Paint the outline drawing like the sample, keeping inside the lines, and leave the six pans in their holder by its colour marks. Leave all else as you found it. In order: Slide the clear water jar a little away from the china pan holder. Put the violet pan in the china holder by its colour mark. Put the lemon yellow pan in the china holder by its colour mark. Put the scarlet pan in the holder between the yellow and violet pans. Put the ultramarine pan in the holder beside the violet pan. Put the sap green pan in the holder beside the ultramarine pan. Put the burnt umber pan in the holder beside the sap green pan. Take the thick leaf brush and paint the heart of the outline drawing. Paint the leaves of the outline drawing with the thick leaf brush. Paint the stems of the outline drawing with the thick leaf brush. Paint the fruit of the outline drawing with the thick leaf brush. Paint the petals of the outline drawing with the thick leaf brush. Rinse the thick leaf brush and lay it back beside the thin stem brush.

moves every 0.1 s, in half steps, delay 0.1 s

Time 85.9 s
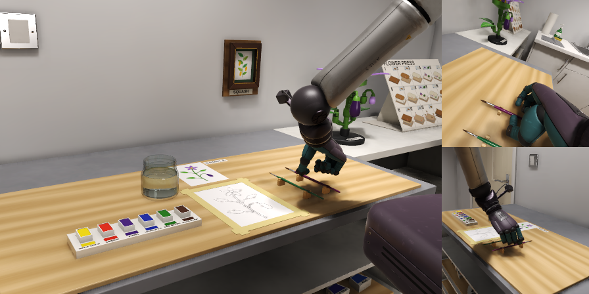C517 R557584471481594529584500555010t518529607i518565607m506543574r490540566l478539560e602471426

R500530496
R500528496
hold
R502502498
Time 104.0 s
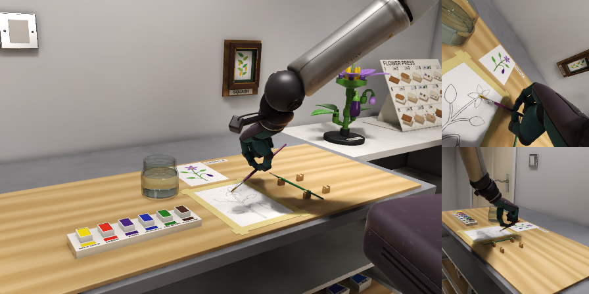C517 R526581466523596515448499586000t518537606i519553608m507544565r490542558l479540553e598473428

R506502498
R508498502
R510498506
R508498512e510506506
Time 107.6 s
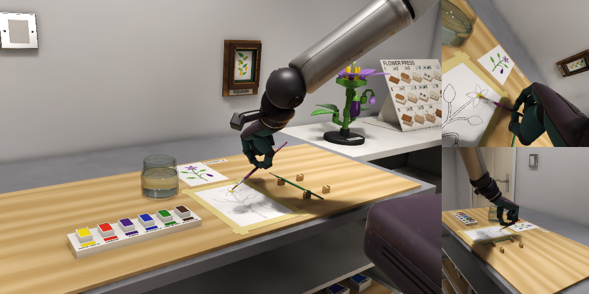C517 R526580466523596515448499586000t518537606i519553608m507544565r490542558l479540553e599473427

R506510500e506512508
R508506502
R508502504
R506498504
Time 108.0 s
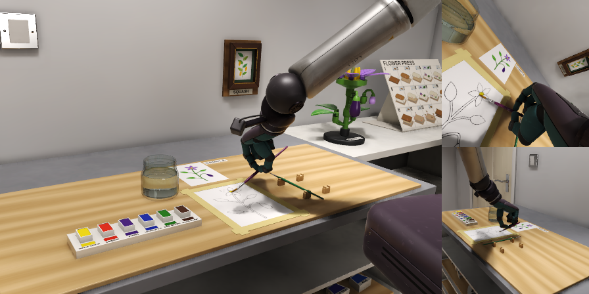C517 R527582466523596515448499586000t518537606i519553608m507544565r490542558l479540553e599474428

R504496504
R502494502
R500490498
R500488496
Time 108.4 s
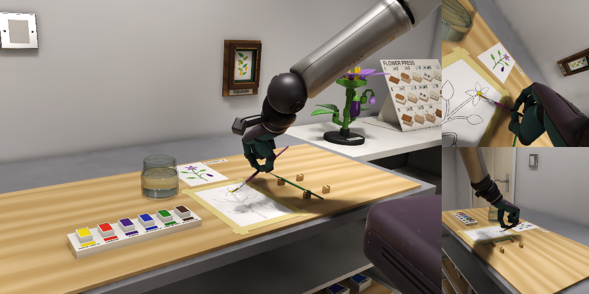C517 R527581467523596515448499586000t518537606i519553608m507544565r490542558l479540553e600474428

R500482496
R494462496502498498500
R486442495506496494500
R464428491513494485500
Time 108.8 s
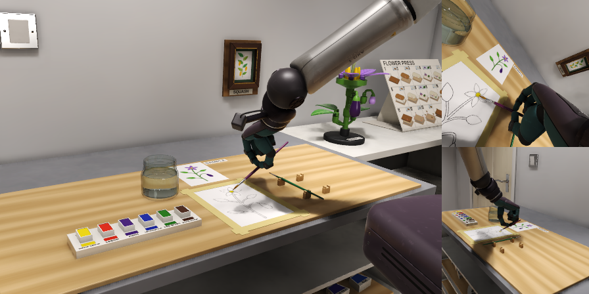C517 R527578466523596515448499586000t518537606i519553608m507544565r490542558l479540553e600472426

R445428486519492475500
R429430481523490469500
R425430479525488467500
R427432479527488467500e418502487
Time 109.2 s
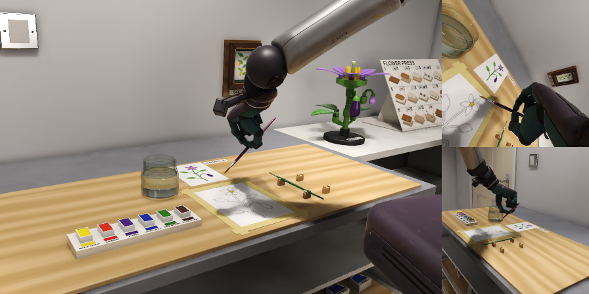C517 R518565465534590526444497583000t518537606i519553608m507544565r490542558l479540553e591467421

R427432479527488467500
R425436481525488467500
R419440481523490469500
R411458480519492477500
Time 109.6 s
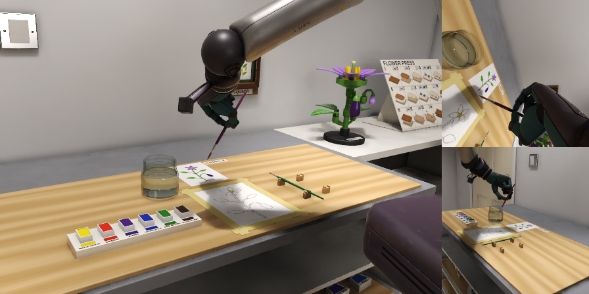C517 R505553462549576543437496578000t518537606i519553608m507544565r490542558l479540553e576468418

R407476482513494485500
R412494486
R428502489
R456504494502500500500
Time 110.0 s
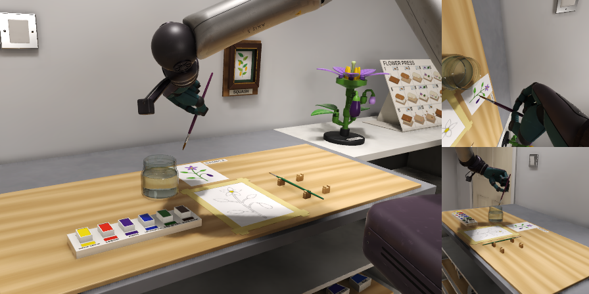C517 R487547460556566551434498575000t518537606i519553608m507544565r490542558l479540553e558475416

hold
hold
R502498498
hold
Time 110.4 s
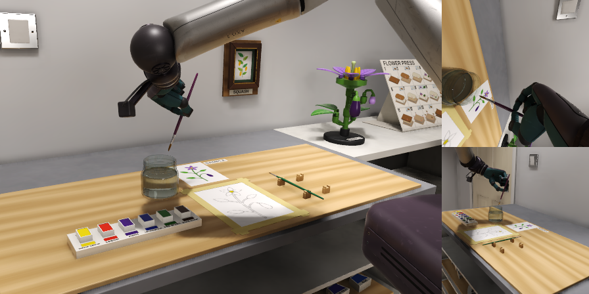C517 R483548459556565552434497575000t518537606i519553608m507544565r490542558l479540553e555477416

R500502496
R494518492
R489538486
R483554479
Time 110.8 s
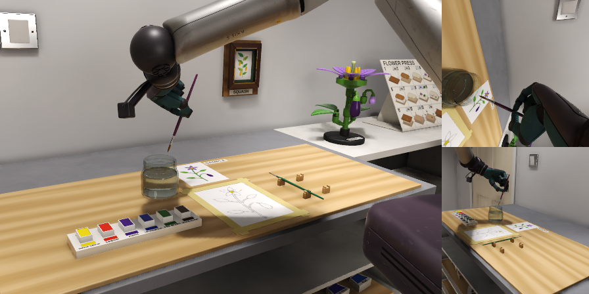C517 R482550459555565552434497575000t518537606i519553608m507544565r490542558l479540553e554479416

R481562477
R481560479
R483552483
R484532495
